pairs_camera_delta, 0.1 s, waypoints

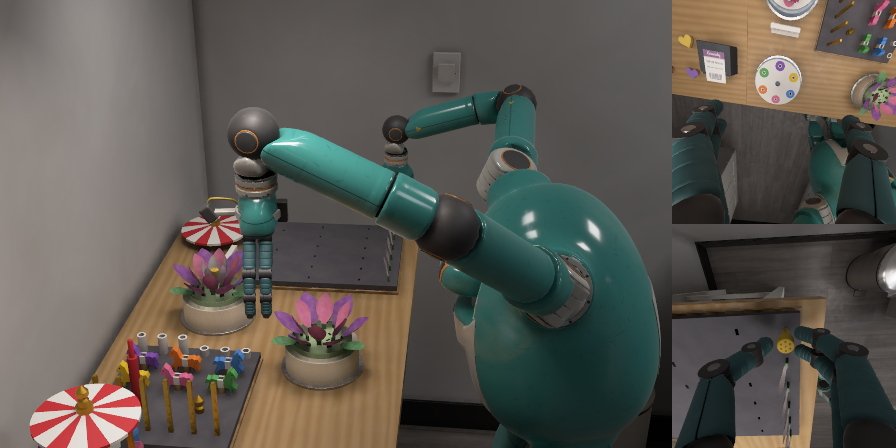R 152 -23 2460, 1 89 45, 99 5 -11, 23, tips 0 -21 145, 12 19 147, -12 19 147. L -109 86 1415, 2 90 44, 2 -44 90, 126, tips 0 75 145, 12 -74 147, -12 -74 147. Base. Camera 1148, -2 -89 -45

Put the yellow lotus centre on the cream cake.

R: position x=+0 y=+0 z=+0 rotation rx=-0.5 ry=+0.2 rz=-0.5 grip=-15 thumb thumb_x=+0 thumb_y=+7 thumb_z=+0 index index_x=+0 index_y=-9 index_z=+0 middle middle_x=+0 middle_y=-10 middle_z=+0 | L: position x=+0 y=+0 z=+1 rotation rx=+0.6 ry=-0.2 rz=+0.2 | base forward=+0 left=+0 turn_left=+0.0
